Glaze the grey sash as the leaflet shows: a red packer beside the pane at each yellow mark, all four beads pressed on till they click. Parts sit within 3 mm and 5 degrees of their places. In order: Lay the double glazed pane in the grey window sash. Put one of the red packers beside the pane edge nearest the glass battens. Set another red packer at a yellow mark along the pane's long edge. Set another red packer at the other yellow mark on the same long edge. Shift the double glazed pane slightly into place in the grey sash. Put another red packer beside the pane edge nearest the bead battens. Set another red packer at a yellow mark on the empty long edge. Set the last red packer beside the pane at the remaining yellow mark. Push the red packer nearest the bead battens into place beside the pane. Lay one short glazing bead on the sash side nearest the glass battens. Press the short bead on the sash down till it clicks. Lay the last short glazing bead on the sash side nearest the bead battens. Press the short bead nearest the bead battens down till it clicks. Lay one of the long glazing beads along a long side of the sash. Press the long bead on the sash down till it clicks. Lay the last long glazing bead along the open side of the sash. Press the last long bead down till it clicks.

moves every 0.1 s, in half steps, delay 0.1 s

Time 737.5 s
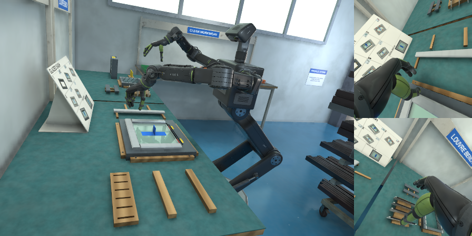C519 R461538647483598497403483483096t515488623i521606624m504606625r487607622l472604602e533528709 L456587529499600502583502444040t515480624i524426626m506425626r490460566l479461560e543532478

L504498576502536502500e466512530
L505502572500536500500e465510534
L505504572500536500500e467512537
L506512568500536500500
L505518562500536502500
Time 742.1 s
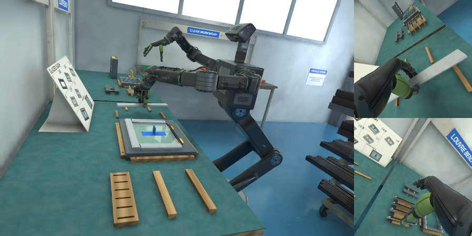C519 R461537647483598497403483483096t515488623i521606624m504606625r487607622l472604602e533528709 L463590554498600502554503416028t515475624i523433626m506433625r490460559l479460553e537534484

L543478445500464500500e556462451
L547484442500464498500
L550492438500464498500r499499499l500499499
L548494438500464500500
L548498438500464498500
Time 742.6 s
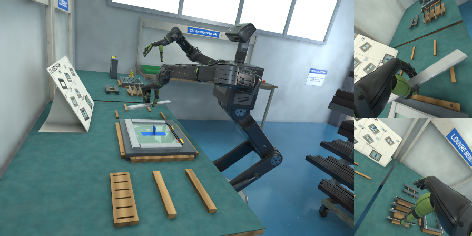C519 R461538647483598497403483483096t515488623i521606624m504606625r487607622l472604602e533528709 L475586538498600502580503440028t515475624i523433626m506433625r490459557l478459552e554527471

L551500436500464498500r500498499
L551498436500464498500
L550498438498464498500e567504470
L548498438498464500500e566504476
L548498438500464500500
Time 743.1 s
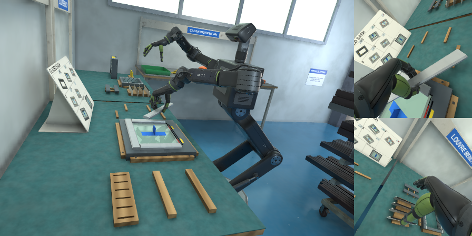C519 R461538647483598497403483483096t515488623i521606624m504606625r487607622l472604602e533528709 L489586520498600501596503471028t515475624i523433626m506433625r490457556l478459551e573528462

L550498438500464498500
L548500440498464498500
L543504443498464498500
L542508449500464498500
L540518450500466500500
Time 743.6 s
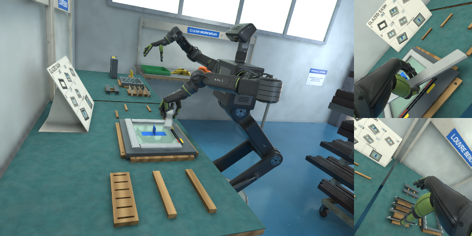C519 R461538647483598497403483483096t515488623i521606624m504606625r487607622l472604602e533528709 L501587503498600501600502505028t515475624i523433626m506433625r490457556l478459551e590535458

L539526452498468500500
L531528465498474498500
L520526477498480498500
L508516487500490500500
L503504496500498500500
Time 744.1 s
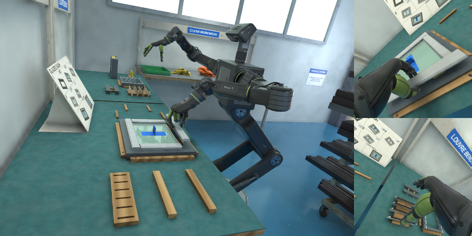C519 R461538647483598497403483483096t515488623i521606624m504606625r487607622l472604602e533528709 L509594493498600500595502530028t515475624i523433626m506433625r490457556l478459551e598539457

hold
hold
L502498502
hold
L502504500500498502500
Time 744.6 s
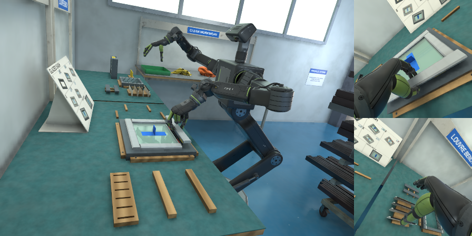C519 R461538647483598497403483483096t515488623i521606624m504606625r487607622l472604602e533528709 L509594493498600500595502530028t515475624i523433626m506433625r490457556l478459551e597539457

L502512500
L502516502502500502500
L500514502502500502500
L498510500
L498506498
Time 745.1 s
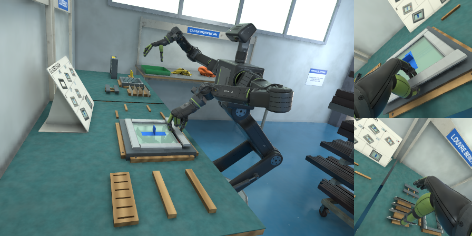C519 R461538647483598497403483483096t515488623i521606624m504606625r487607622l472604602e533528709 L509598493496600501595503531028t515475624i523433626m506433625r490457556l478459551e597540457

L498504498
L498504500
L500504502
hold
hold
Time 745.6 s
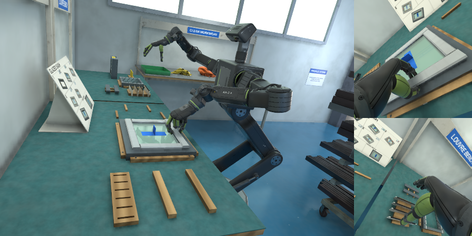C519 R461538647483598497403483483096t515488623i521606624m504606625r487607622l472604602e533528709 L508600493496600501595503531028t515475624i523433626m506432625r490457556l478459551e597540457

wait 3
L502498502
hold
hold
Lt500494499i500503499m500503499
Lt501500500i500501500m500501500
Lt500502500i500498500m500498500
Lt500504500i500496500m500496500
Lt500506500i500492500m500494500r500501502l500501502
Li500494500m500495500r500503503l500501504
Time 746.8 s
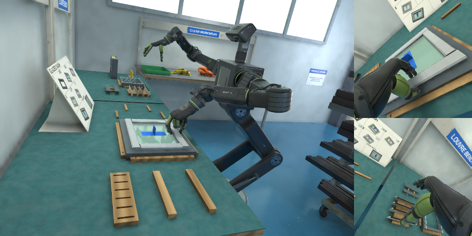C519 R461538647483598497403483483096t515488623i521606624m504606625r487607622l472604602e533528709 L508600493496600501595503531037t515480624i524428626m506428626r490457556l478459552e597540457

Lt500502500i500498500r500502506l500501503
Lt500499500r500501503l501501505
L502492500r500500502
L502480500r500500502l501501504
L511474504l500500502
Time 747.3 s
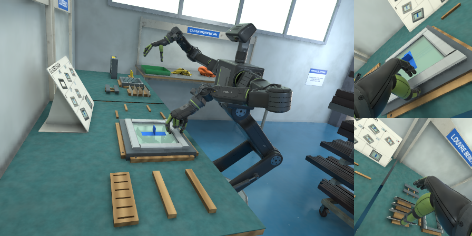C519 R461538647483598497403483483096t515488623i521606624m504606625r487607622l472604602e533528709 L508598493496600501595503531040t515481624i524426626m506425625r490460562l479461558e597540457

L530474512r500500502
L538486515r500500502
L530504512r500500502
L517520505r500500502
L508526501
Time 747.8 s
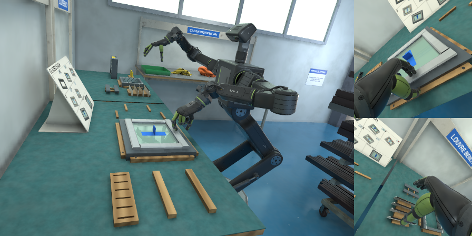C519 R462538647483598497403483483096t515488623i521606624m504606625r487607622l472604602e533528709 L515597496496600501595504531040t515481624i524426626m506425625r490460565l478461559e603542458

L504526501
L504532501i500499500
L506534501m500499501
L506532501
hold
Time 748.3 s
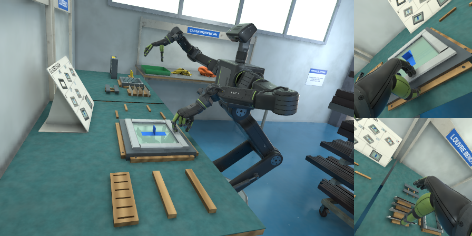C519 R462537647483598497403482483096t515488623i521606624m504606625r487607622l472604602e533528709 L515598496492600499595508531039t515481624i523427625m506426624r490460566l478461559e603542458

Li501498501
Lm501498502
L506516501t500508500i501489501m501489502
L506488501i501487501m501487502
L502462500i501488500m501488502
L500444500501500496500i500498500m500496501
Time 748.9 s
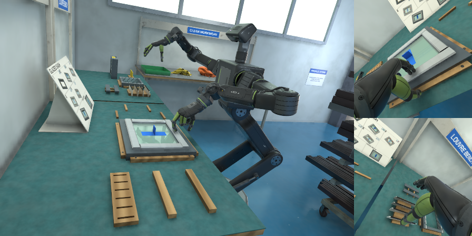C519 R462538647483598497403483483096t515488623i521606624m504606625r487607622l472604602e533528709 L516596496495600500595505531056t515487624i524416626m507416626r490460566l478461559e604542458

L506430503i500503500m499503499
L509418504
L513412505m500503499
L517416505
L523440508
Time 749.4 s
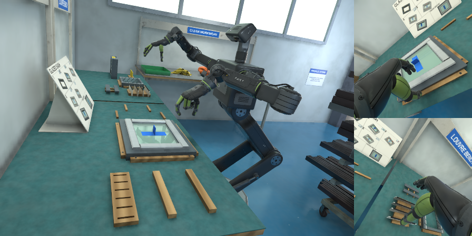C519 R462538647483598497403483483096t515488623i521606624m504606625r487607622l472604602e533528709 L519573497496600501595504531056t515489624i524417626m506418625r490460566l478461559e604540458

L527476509
L521498508
L509502504
L502500500
hold
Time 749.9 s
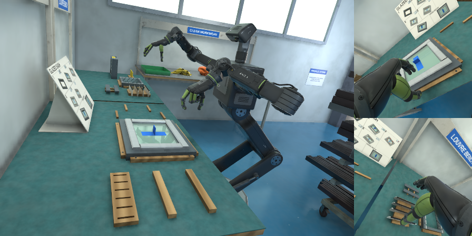C519 R462538647483598497403483483096t515488623i521606624m504606625r487607622l472604602e533528709 L523570499496600501595503531056t515489624i524417626m507418625r490460566l478461559e606541458

hold
hold
hold
hold
hold
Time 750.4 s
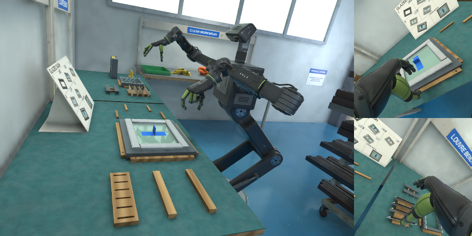C519 R462538647483598497403483483096t515488623i521606624m504606625r487607622l472604602e533528709 L523570499496600501595503531056t515489624i524417626m507418625r490460566l478461559e606541458

hold
hold
hold
hold
hold
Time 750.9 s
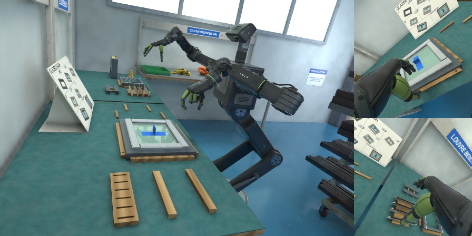C519 R462538647483598497403483483096t515488623i521606624m504606625r487607622l472604602e533528709 L523570499496600501595503531056t515489624i524417626m507418625r490460566l478461559e606541458

done
